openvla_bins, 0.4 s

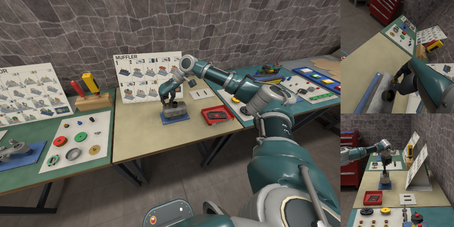R -16 -54 612, 0 66 75, -97 17 -15, 1, tips 14 35 124, 16 58 125, 7 45 63, -10 42 56, -22 42 52. Base. Head -16 49. Camera 547, 0 -66 -75

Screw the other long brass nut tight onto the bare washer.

128 131 130 127 127 128 0 128 128 128 128 128 128 128 128 128 128 128 128 128 128 128 128 128 128 128 128
